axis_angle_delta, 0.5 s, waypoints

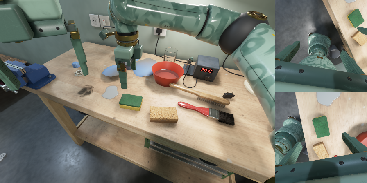R 529 -144 165, 0 0 -100, 82 -58 0, 110. L 411 48 296, 0 0 -100, 0 -100 0, 110. Camera 170 -31 433, 68 -28 -68, -38 -93 0

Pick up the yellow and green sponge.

right position: 0.2 0.0 -2.7; rotation: 0.91 0.05 -0.42 0.2
left position: 0.2 0.0 -2.6; rotation: 0.29 0.96 -0.04 0.3
